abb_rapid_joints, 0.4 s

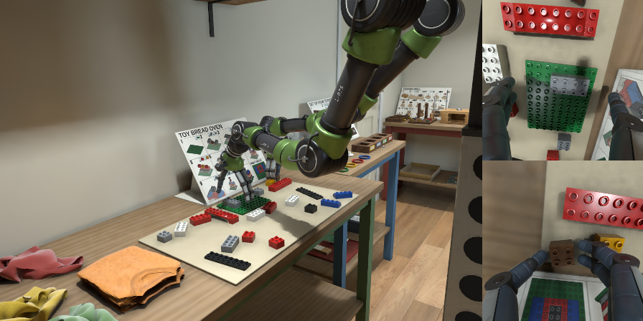R joints -2 37 45 -39 -76 -94, 685 -269 827, -1 2 -100, -23 97 2, 42, tips 0 -30 145, 12 29 147, -12 29 147. L joints -18 20 79 -12 -61 -162, 633 63 865, -1 0 -100, 100 -3 -1, 126, tips 0 75 146, 12 -74 147, -12 -74 147. Torso joints 676. Base. Camera -192 996 1317, 62 -74 -26, -77 -63 -4
T_ROB_R: MoveAbsJ [-1.6,36.6,45.3,-39.2,-76.2,-94.3], vmax, fine, tool0;
T_ROB_R: g_MoveTo 42.4;
T_ROB_R: Set_thumb [0.0,-30.3,145.4];
T_ROB_R: Set_index [11.5,29.2,146.7];
T_ROB_R: Set_middle [-11.5,29.0,146.7];
T_ROB_L: MoveAbsJ [-18.0,19.6,78.9,-11.9,-60.6,-161.7], vmax, fine, tool0;
T_ROB_L: g_MoveTo 126.1;
T_ROB_L: Set_thumb [0.0,75.4,145.8];
T_ROB_L: Set_index [11.5,-73.9,146.6];
T_ROB_L: Set_middle [-11.5,-73.6,146.6];
Set_torso [676.3];
Set_base [0.0,0.0,0.0];

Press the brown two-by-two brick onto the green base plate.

T_ROB_R: MoveAbsJ [-1.6,36.6,45.2,-39.2,-76.1,-94.1], vmax, fine, tool0;
T_ROB_R: g_MoveTo 32.2;
T_ROB_R: Set_thumb [0.0,-25.4,145.4];
T_ROB_R: Set_index [11.5,24.2,146.7];
T_ROB_R: Set_middle [-11.5,24.1,146.7];
T_ROB_L: Set_thumb [0.0,75.3,145.8];
T_ROB_L: Set_index [11.5,-73.7,147.0];
T_ROB_L: Set_middle [-11.5,-73.6,146.5];
Set_base [0.1,0.0,0.0];
